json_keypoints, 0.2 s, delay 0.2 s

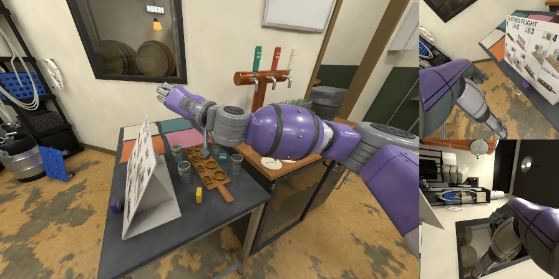R 612 -67 1225, 96 -3 -29, 20 80 57, 96, tips 15 -12 123, 21 106 124, 4 106 125, -13 107 122. L 450 300 1183, 0 0 -100, -100 0 0, 96, tips 15 12 123, 21 -106 124, 4 -106 125, -13 -107 122. Base. Head -18 30. Camera 166 -28 1356, 82 -27 -50, -31 -95 0
{"right": {"points": [497.1, -63.2, 1259.5, 600.2, -113.4, 1191.6, 623.5, -21.1, 1257.9], "thumb": [15.1, -12.1, 123.0], "index": [20.9, 105.8, 124.2], "middle": [4.0, 106.5, 125.3], "ring": [-12.5, 106.9, 121.6]}, "left": {"points": [449.7, 299.9, 1303.0, 391.9, 299.8, 1182.9, 507.9, 299.6, 1183.1], "thumb": [15.1, 12.0, 123.1], "index": [21.1, -105.7, 124.2], "middle": [4.0, -106.2, 125.3], "ring": [-12.5, -106.9, 121.5]}, "base": [0.0, 0.0, 0.000], "head": [-0.315, 0.525]}

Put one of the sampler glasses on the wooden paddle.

{"right": {"points": [534.3, -121.5, 1259.2, 570.9, -152.9, 1135.0, 655.3, -113.1, 1203.9], "thumb": [14.9, -12.0, 123.1], "index": [21.1, 105.6, 124.3], "middle": [3.9, 106.3, 125.3], "ring": [-12.6, 106.7, 121.6]}, "left": {"points": [449.6, 299.9, 1303.5, 392.0, 299.8, 1183.3, 508.0, 299.6, 1183.7]}}
